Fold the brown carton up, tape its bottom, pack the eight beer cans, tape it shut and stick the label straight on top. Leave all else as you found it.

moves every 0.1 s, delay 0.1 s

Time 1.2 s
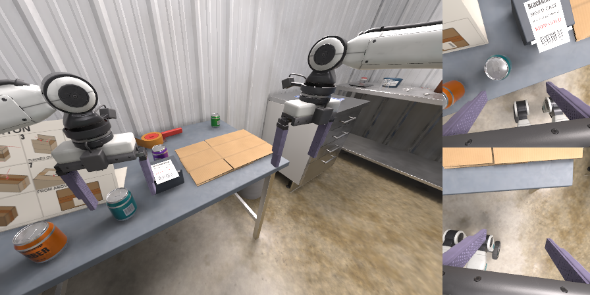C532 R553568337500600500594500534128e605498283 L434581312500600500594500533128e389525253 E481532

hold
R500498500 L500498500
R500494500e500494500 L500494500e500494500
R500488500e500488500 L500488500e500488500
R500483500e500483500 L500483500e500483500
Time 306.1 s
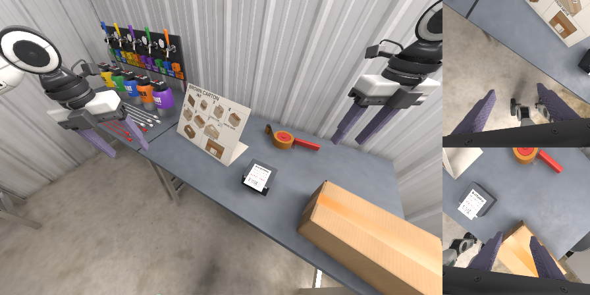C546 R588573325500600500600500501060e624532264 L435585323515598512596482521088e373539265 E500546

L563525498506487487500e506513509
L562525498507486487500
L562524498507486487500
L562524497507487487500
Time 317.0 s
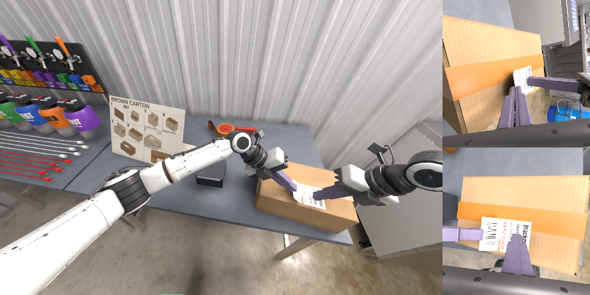C546 R578619306473593526590534472000e636538228 L560615311575563481561423481000e444577288 E500546

L500500500500500500500
hold
hold
hold
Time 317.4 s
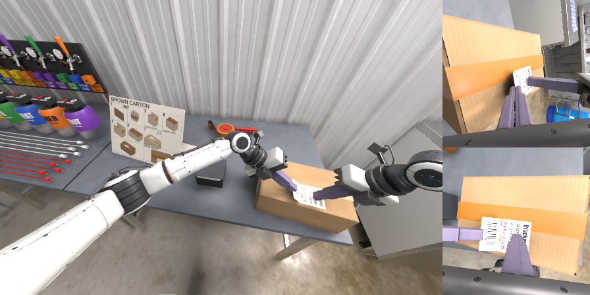C546 R578619306473593526590534472000e636538228 L560615311575563481560422482000e444578288 E500546

L500500500500500500500
hold
hold
hold
L500501500500500500514
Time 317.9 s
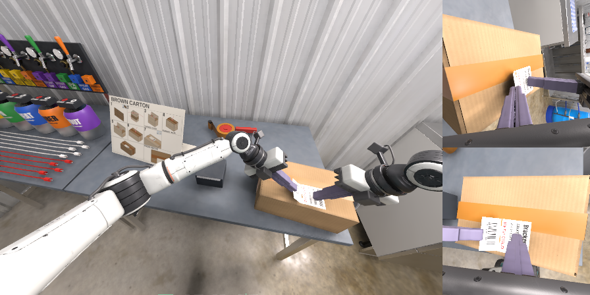C546 R578619306473593526590534472000e636538228 L560615311576563481560422482000e444578288 E500546

R501504500500500500500
hold
hold
hold
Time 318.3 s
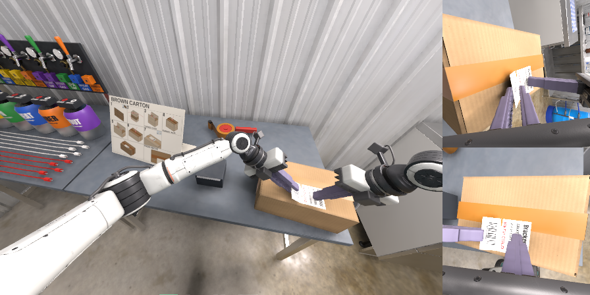C546 R578619306472593526590534472000e636538228 L560615311576563481560422482014e444578288 E500546

hold
L494498502501501502500
L488495504
L486493505
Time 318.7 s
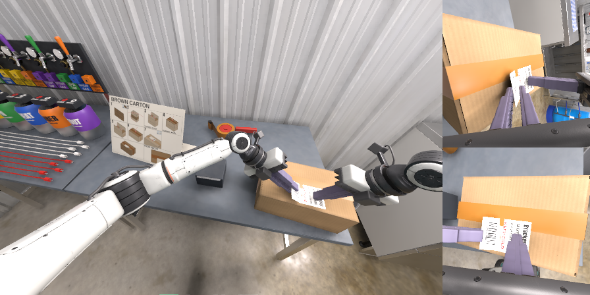C546 R578619306472593526590534472000e636538228 L558614312574564481561423481014e442577288 E500546

L485492506
L478492508
L470494510499501499500
L463499513498501497500
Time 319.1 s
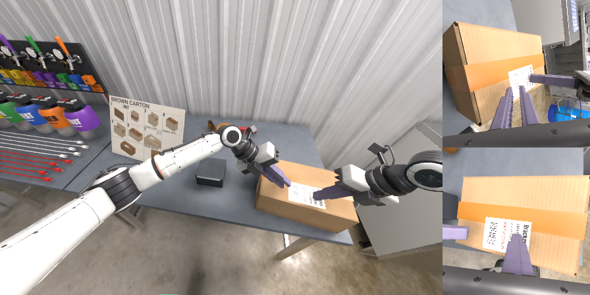C546 R578619306472593526590535472000e636538228 L550611314574564481561423480014e434577289 E500546

L460504515497501496500
L460508515497502496500
L464514513497502496500
L480526508
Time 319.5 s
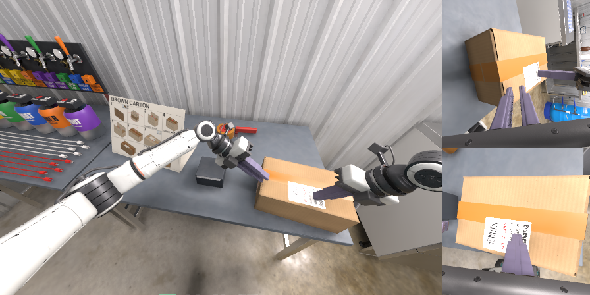C546 R578619306473593526590534472000e637538228 L531614321578558476555418482014e424580285 E500546

L497535502
L508530498e509507497
R500504500 L511519497
R494504502499500498500 L508509498
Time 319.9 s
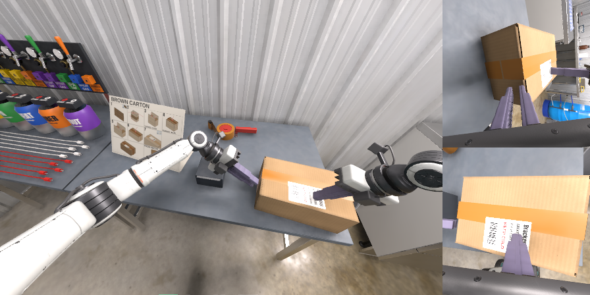C546 R578619306473593526590534472000e636538228 L532626321578557476555418483014e427583283 E500546

R488504504499500497500 L505504499
R480504507499500497500
R478505508499500497500
R474505509500499498500
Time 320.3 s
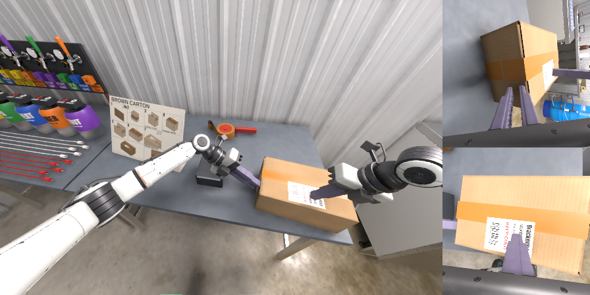C546 R574619307480595523592527471000e636540236 L532626321578557476554418483014e428584283 E500546

R473504511500499498500
R478504510499500497500
R478505510500500498500
R475504510501500499500
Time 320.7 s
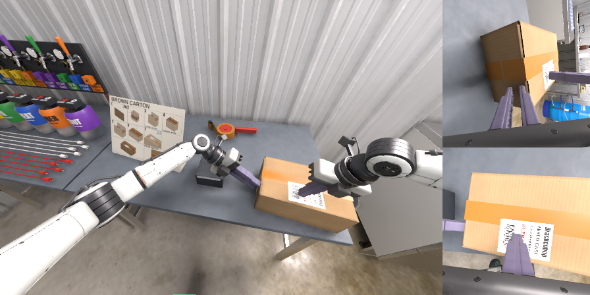C546 R565619310484596522593522471000e632544249 L532626321579557476554418483014e427584283 E500546

R477502509500500498500 L503502500
R484496507500500498500 L498499501
R488489506500500499500 L493495503
R495477502 L486488505
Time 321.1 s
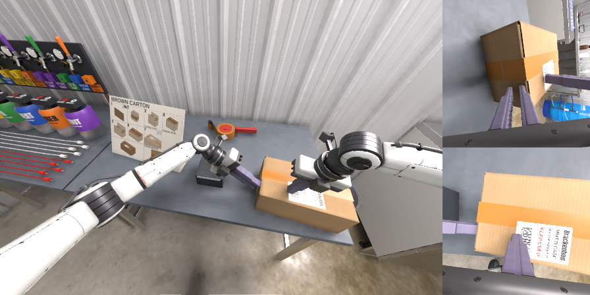C546 R557618312488597521594517471000e627545258 L531626321578557476555418483014e426583283 E500546

R499471500 L481485505
R501481500 L487491504
L496497502
hold
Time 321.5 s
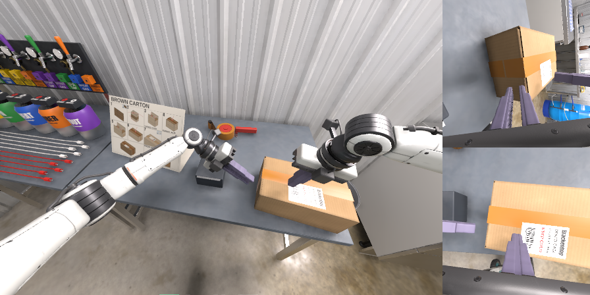C546 R556609313489597521594517471000e628543258 L525621323578558476555418483014e423582283 E500546

R500500500
R503498499500500500540 L498498499500500500540
R518489493500500500540 L492483499500500500540
R534479486500500500540 L485468498500500500540
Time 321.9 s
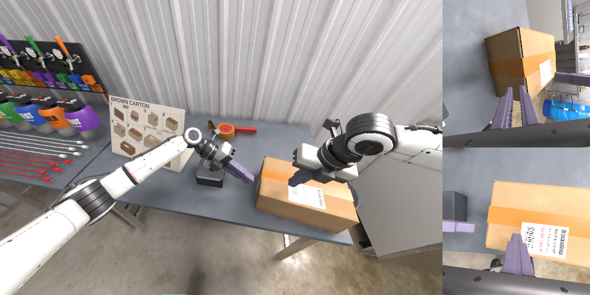C546 R558608312489597521594517471001e629542255 L525620322578558476555418483014e421581283 E500546

R542477481501500500540 L476465496500500500540
R544481480500500500526 L472472495500500500527
R545486481 L481484497
R547490481 L494495498
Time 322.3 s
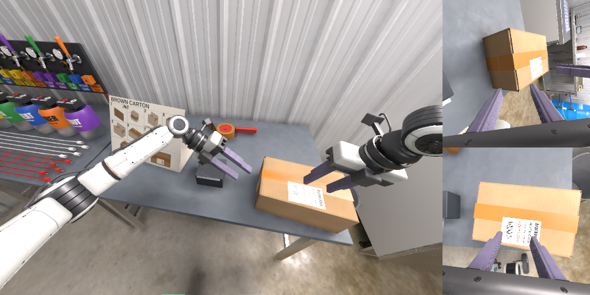C546 R579598304488597522594518471060e636537232 L514606321578558477555418483060e411577282 E500546

R548493480
R548493480e499495452
R547493480e496499457
R544493482
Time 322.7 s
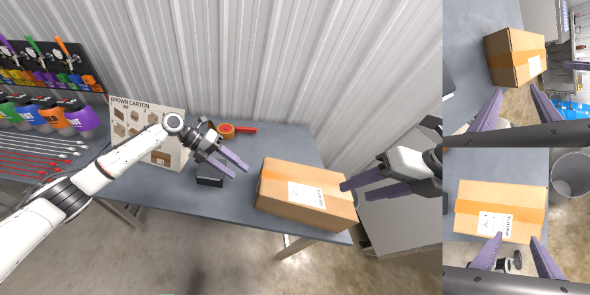C546 R597595296488597522594518471060e636534211 L514606321578558476555418483060e411577282 E500546

R528496489
R510499496
hold
hold
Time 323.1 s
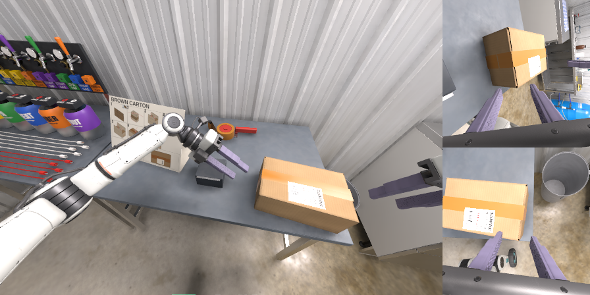C546 R607594292488597521594518471060e634534205 L514606321578558476555418483060e411577282 E500546

hold
hold
hold
hold
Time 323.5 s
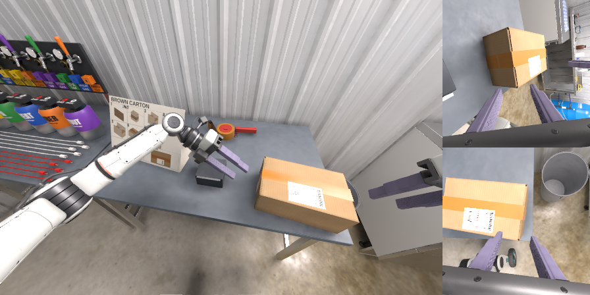C546 R607594292488597521594518471060e634534205 L514606321578558476555418483060e411577282 E500546

hold
hold
hold
hold
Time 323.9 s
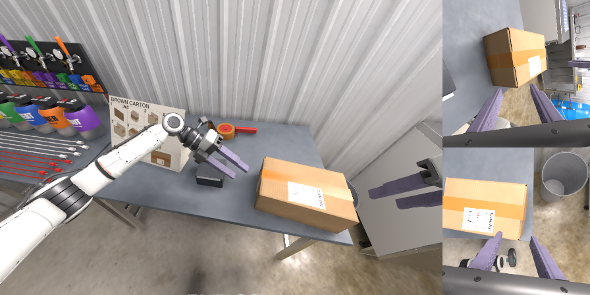C546 R607594292489597521594518471060e634534205 L514606321578558476555418483060e411577282 E500546

done
